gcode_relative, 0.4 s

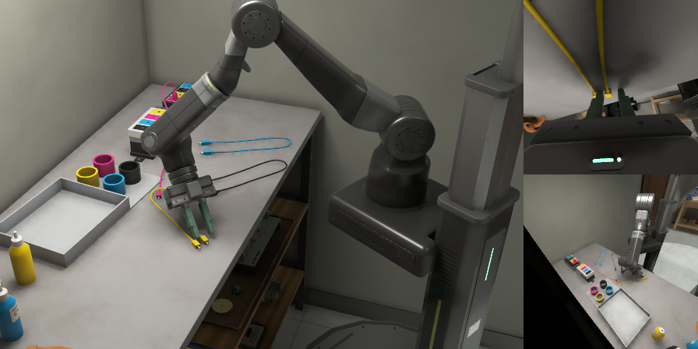R 287 420 860, -66 13 -74, -19 -98 0, 26. Base. Camera -735 1158 1810, 63 -57 -53, -67 -75 1

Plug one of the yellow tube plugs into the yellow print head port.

G91 G1 X-5.6 Y0.9 Z-1.8 A-0.2 B0.5 C-0.2 S0.0
